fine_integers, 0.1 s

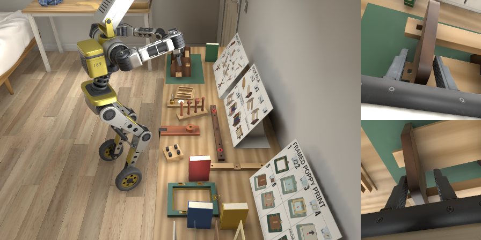R 498 -54 113, 18 -10 -98, 53 85 1, 46. L 591 87 96, 60 -38 -71, -52 -85 2, 46. Base. Camera -423 -1538 1068, 40 65 -65, 85 -53 0
49785,-5426,11316,8126,28292,-682,4580,59133,8650,9587,26146,-7282,10748,4589,0,0,0

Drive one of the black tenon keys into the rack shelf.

49786,-5426,12215,8129,28293,-687,4580,59133,8651,10487,26147,-7283,10747,4589,3,-1,0
